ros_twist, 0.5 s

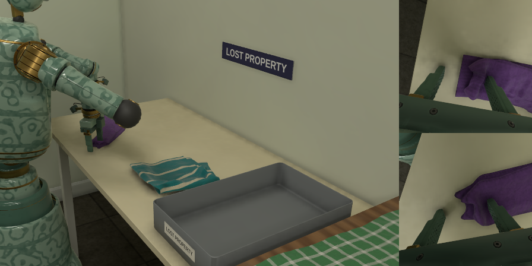R 295 -111 16, 6 5 -100, 74 67 8, 74. L 426 231 15, 2 -7 -100, 13 -99 8, 70. Base. Camera -259 -1662 704, 52 77 -37, 83 -55 1

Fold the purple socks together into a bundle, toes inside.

right_twist: {linear: {x: 0.023, y: 0.020, z: -0.003}, angular: {x: 0.01, y: 0.00, z: 0.00}}
right_gripper: {position: 0.035}
left_twist: {linear: {x: 0.003, y: -0.028, z: -0.003}, angular: {x: 0.00, y: 0.00, z: 0.00}}
left_gripper: {position: 0.031}
cmd_vel: {linear: {x: 0.000, y: 0.000}, angular: {z: 0.000}}
